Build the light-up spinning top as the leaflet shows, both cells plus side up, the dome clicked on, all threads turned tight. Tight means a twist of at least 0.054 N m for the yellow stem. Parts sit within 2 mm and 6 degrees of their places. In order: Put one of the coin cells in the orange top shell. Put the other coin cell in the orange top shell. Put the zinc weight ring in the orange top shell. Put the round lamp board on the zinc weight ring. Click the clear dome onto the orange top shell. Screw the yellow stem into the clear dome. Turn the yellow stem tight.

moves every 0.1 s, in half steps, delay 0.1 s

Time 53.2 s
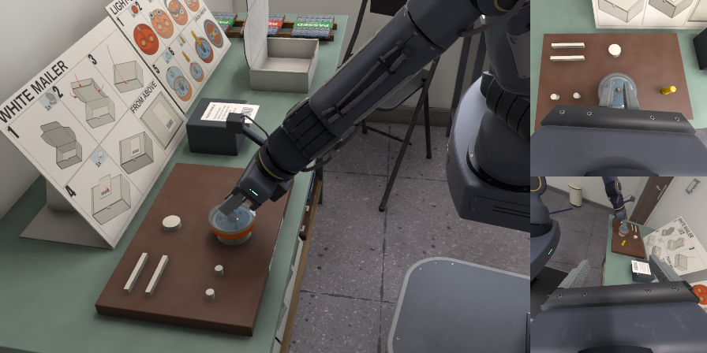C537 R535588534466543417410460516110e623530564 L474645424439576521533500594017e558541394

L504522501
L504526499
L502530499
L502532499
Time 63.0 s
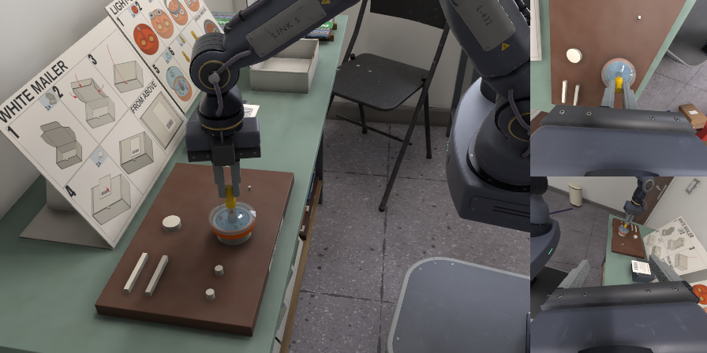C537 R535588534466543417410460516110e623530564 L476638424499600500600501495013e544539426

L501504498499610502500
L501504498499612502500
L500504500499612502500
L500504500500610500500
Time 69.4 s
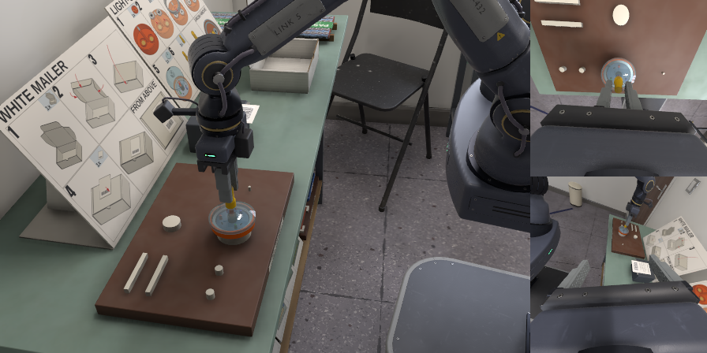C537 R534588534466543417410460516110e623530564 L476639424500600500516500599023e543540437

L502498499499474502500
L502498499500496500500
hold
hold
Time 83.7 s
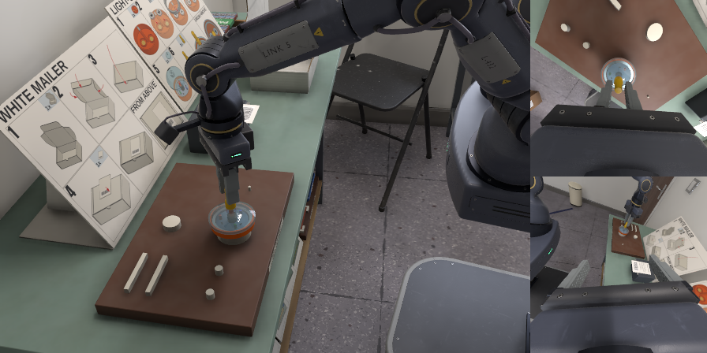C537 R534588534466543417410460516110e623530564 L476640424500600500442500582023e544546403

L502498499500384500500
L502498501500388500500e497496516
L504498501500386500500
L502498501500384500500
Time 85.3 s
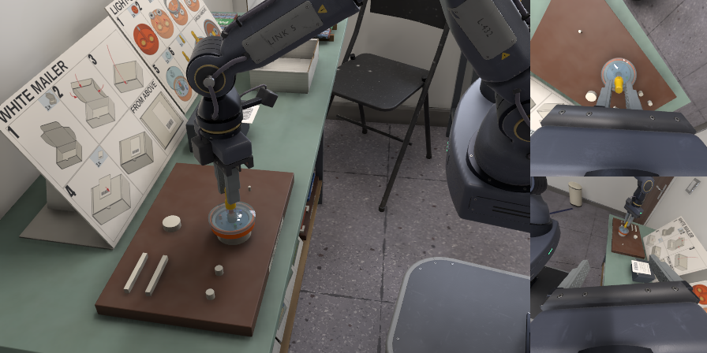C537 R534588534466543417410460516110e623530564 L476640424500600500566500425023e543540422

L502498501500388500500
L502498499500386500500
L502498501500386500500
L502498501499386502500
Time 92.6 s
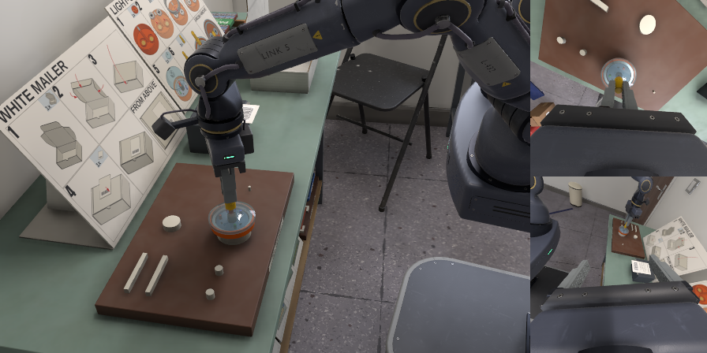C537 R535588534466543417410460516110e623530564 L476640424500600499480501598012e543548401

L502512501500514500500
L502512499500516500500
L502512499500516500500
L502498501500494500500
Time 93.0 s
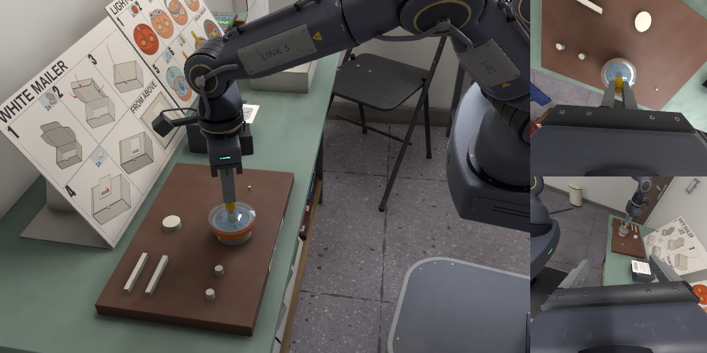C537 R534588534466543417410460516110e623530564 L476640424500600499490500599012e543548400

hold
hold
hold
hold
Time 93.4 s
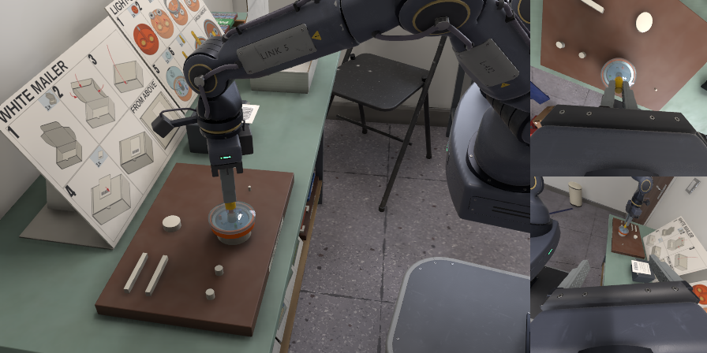C537 R534588534466543417410460516110e623530564 L476640424500600499484501599012e543548400

L501500498500500500538
hold
hold
L502498501
hold
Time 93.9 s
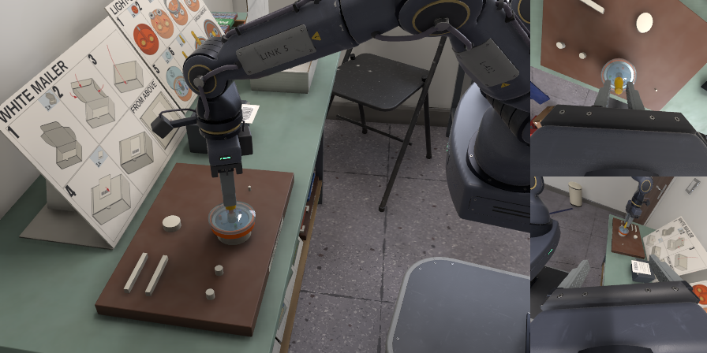C537 R534588534466543417410460516110e623530564 L476640423500600499484501599035e543548400

hold
hold
hold
L502492501
L502474501
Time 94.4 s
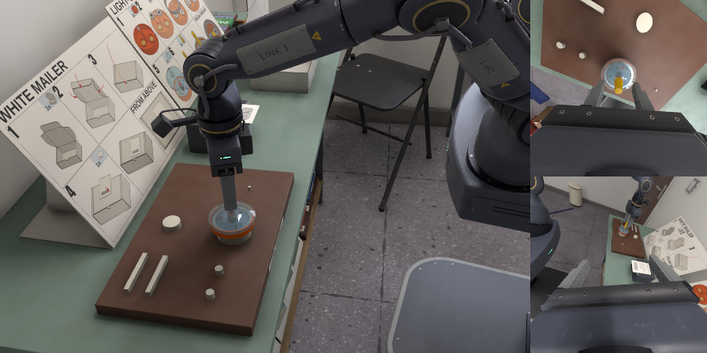C537 R534588534466543417410460516110e623530564 L476640424500600499484501599050e543548400

L504456501501500504500
L506442500498500512500
L511446499498500520500
L515458500498500529500
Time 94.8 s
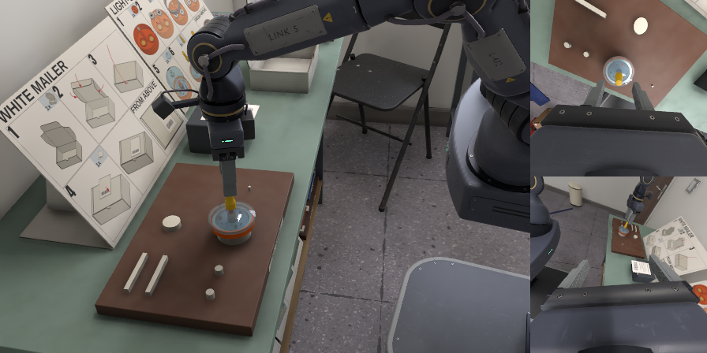C537 R534588534466543417410460516110e623530564 L477630424492600499484500599050e550542401

L516476501496500532500
L518482501496500534500
L516482501498500535500
L516480501497500537500
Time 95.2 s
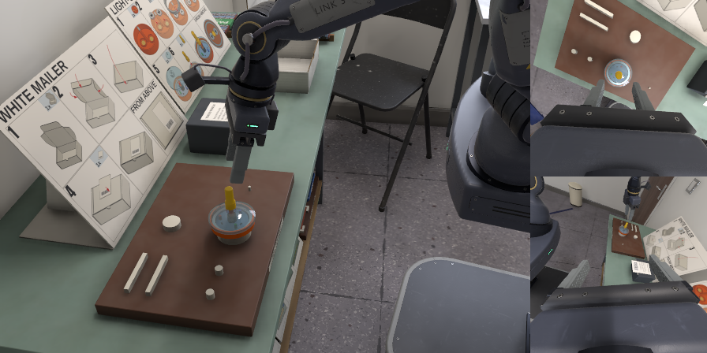C537 R534588534466543417410460516110e623530564 L480625424469595497484498599050e564533402

L516480501497500537500
L518480501496500534500
L518480501496500532500
L516482501498500529500
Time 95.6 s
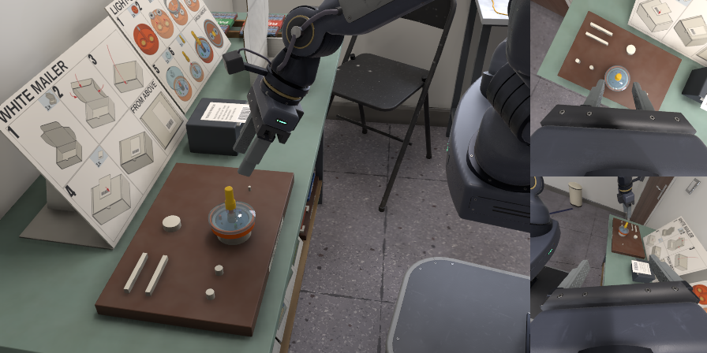C537 R534588534466543417410460516110e623530564 L483622424449586495485497599050e573529404

L514486502499502523500
L510490501499500516500
L506494502499500510500
hold
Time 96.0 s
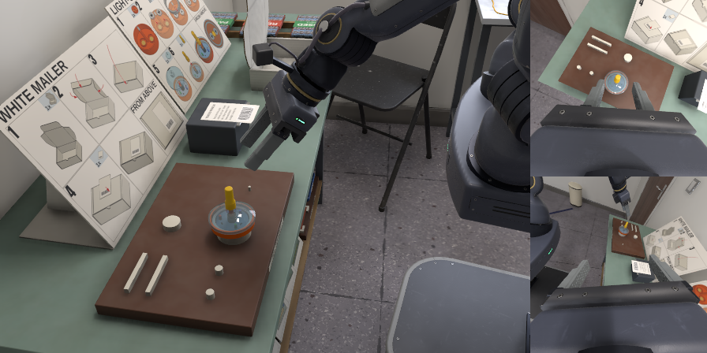C537 R534588534466543417410460516110e623530564 L485619424436577494486496599050e580527405

hold
hold
hold
L502498499
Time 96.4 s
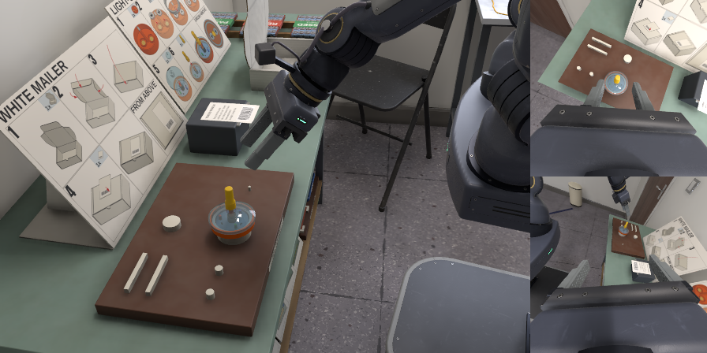C537 R534588534466543417410460516110e623530564 L485619424436576494486496599050e580526405

hold
hold
hold
hold
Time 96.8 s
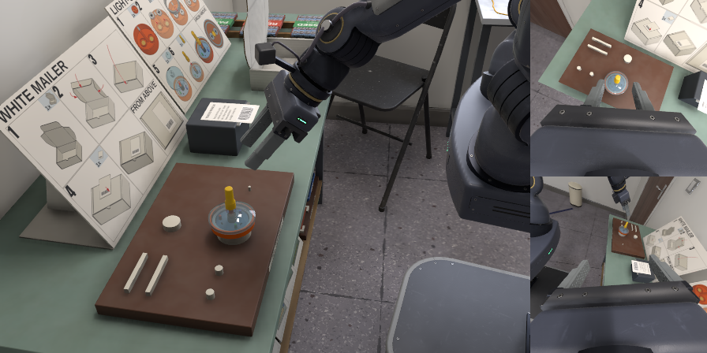C537 R534588534466543417410460516110e623530564 L485619424436576494486496599050e580526405

done
